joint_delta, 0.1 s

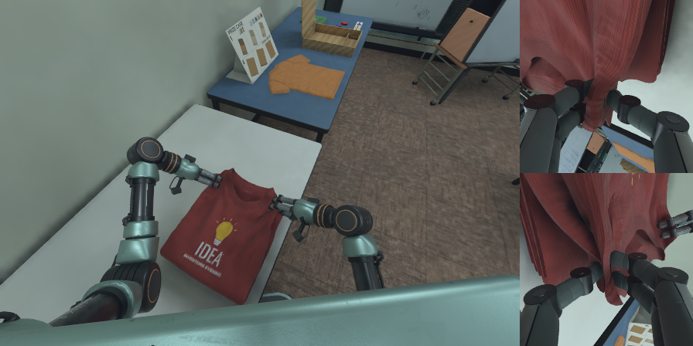R joints -22 0 129 43 -73 -61, 402 -86 125, 49 65 -59, 25 54 80, 4, tips 0 -11 145, 12 11 146, -12 10 146. L joints 19 3 92 46 -103 -118, 522 103 125, 5 -66 -75, 67 58 -47, 1, tips 0 7 142, 12 -11 146, -12 -11 146. Torso joints 718. Base. Head -6 54. Camera 125 -7 710, 58 -6 -81, -10 -100 0

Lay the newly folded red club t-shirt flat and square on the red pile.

R513515485509500513496t500512495i500491497m500490496 L527490458485482503499t500478487i500521490m500521490 B500500500
